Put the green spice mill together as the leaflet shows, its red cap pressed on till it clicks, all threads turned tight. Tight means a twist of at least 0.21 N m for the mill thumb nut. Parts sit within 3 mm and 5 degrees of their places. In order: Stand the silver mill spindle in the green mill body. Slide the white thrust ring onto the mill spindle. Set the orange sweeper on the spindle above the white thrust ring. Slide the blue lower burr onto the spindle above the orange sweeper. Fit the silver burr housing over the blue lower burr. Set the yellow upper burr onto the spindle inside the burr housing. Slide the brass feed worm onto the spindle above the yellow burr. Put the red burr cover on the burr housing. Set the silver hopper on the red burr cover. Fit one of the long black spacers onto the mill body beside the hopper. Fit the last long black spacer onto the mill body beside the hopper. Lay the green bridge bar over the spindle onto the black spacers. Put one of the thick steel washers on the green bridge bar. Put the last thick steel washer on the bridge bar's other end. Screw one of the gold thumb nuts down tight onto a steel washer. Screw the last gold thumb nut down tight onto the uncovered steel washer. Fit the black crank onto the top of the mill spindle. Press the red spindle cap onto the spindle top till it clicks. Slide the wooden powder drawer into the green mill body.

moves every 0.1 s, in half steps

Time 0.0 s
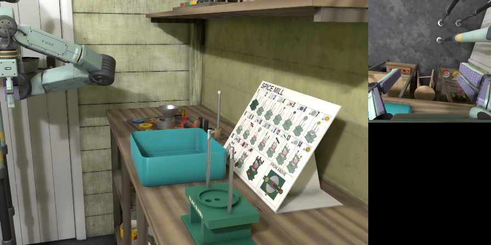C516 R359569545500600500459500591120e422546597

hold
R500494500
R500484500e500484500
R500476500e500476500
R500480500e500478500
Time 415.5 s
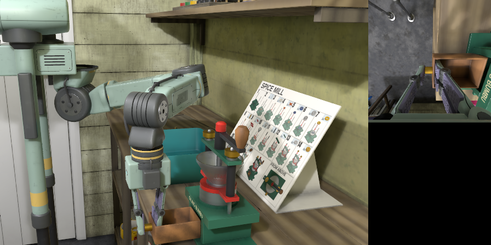C516 R483606424500600499596500529020e504543512

R519502508500500498500e502496512
R511500505e499490504
R506500501
hold
hold
hold
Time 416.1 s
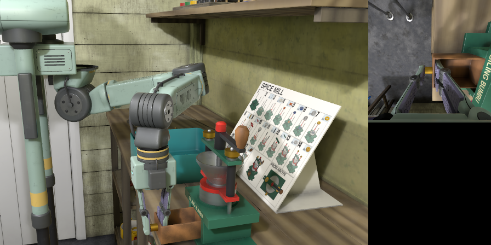C516 R485606425501600499596499529020e504543513

R515500506
R530500510
R540502513
R540502513
R532502510
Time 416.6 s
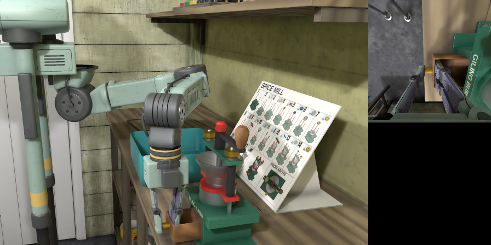C516 R492606427501600499596499529020e505544517

R521502507
hold
R504500501500500500513
hold
R502500500
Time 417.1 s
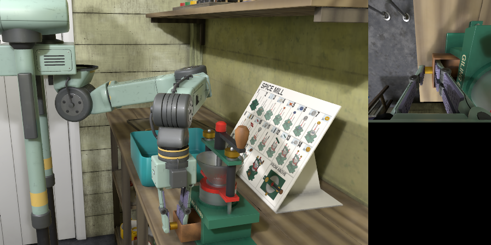C516 R495606428501600499596499529024e505545518

hold
hold
hold
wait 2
R500484500e498488500
R498466500e494474501
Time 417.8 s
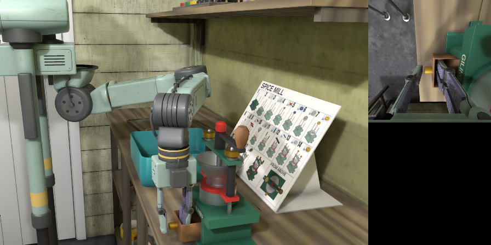C516 R495606428501600499596499529033e505544518

R494458499e494474497
R483462494500500500523
R460476487500500502500
R437492482502500502500
R437506482
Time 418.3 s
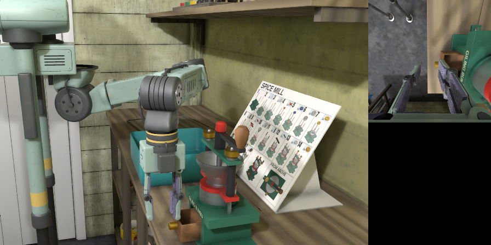C516 R487598426501600500596500529045e503540515

R453516484e495498475
R477536491500500502500e500510488
R494552499e506524497
R508546503e507524505
R519530506
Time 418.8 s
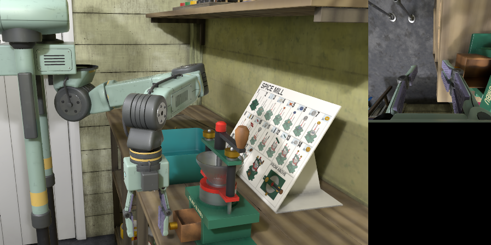C516 R482607424500600500596500529056e504543511

R527512508
R532504512
R534500512
R532500510
R525500507
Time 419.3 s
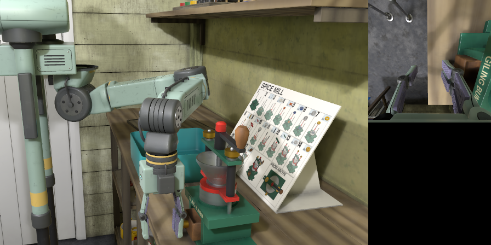C516 R490609426500600500596500529056e505545515

R517500506
R510500503
R506500501
hold
hold
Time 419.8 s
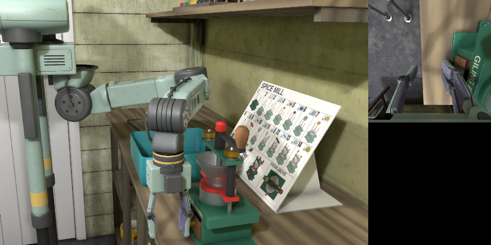C516 R492609427500600500596500529056e505546516

hold
R487494496e497490494
R475484491500500500524e494482489
R464464489
R462448489
R462436489
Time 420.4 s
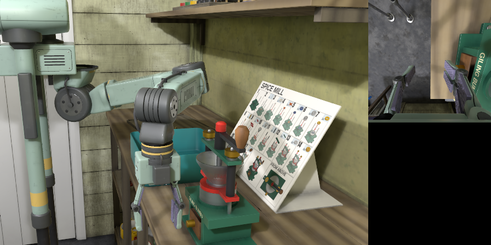C516 R486602425500600500596500529071e504541514

R466434490
R475446491e488470487
R483464494e491476491
R490480497
R494486497
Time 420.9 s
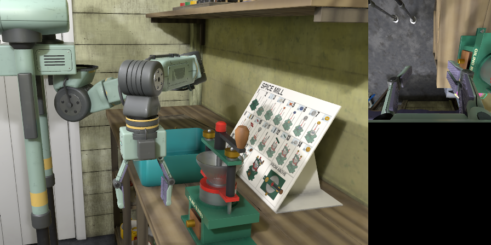C516 R480590423500600500596500529080e501535511

R498492498
hold
R500500500
hold
hold
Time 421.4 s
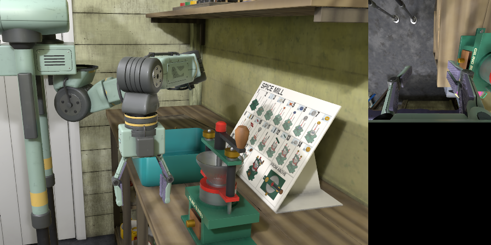C516 R479589423500600500596500529080e501534510

hold
hold
hold
hold
hold
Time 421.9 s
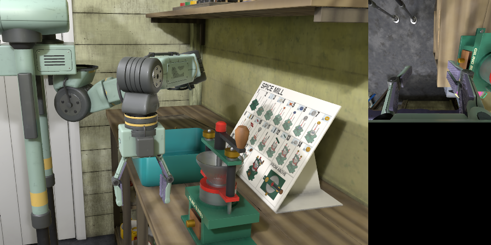C516 R479589423500600500596500529080e501535510

done
